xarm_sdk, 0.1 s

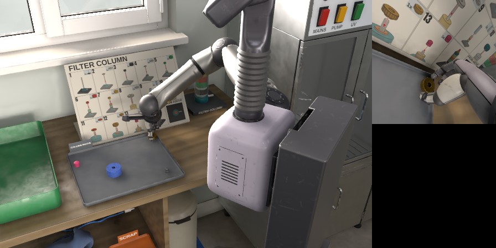R 526 -242 24, 0 0 -100, 51 -86 0, 24, tips 13 14 104, 13 64 105, 5 37 62, -8 34 55. Base. Camera -243 683 811, 47 -71 -53, -83 -55 -1
arm.set_servo_cartesian([525.9, -241.7, 23.8, 179.9, -0.2, 31.0])
arm.set_gripper_position(253)
arm.move_thumb(12.8, 13.8, 104.4)
arm.move_index(12.6, 64.3, 105.5)
arm.move_middle(5.2, 36.6, 62.4)
arm.move_ring(-8.4, 33.7, 55.3)
base.move(0.0, 0.0, 0.0)

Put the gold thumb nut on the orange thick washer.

arm.set_servo_cartesian([525.7, -241.4, 21.5, 180.0, -0.2, 31.0])
arm.set_gripper_position(176)
arm.move_thumb(12.8, 18.8, 104.4)
arm.move_index(12.6, 59.3, 105.5)
arm.move_middle(5.2, 36.7, 61.9)
arm.move_ring(-8.4, 33.6, 54.9)
base.move(0.0, 0.1, 0.0)
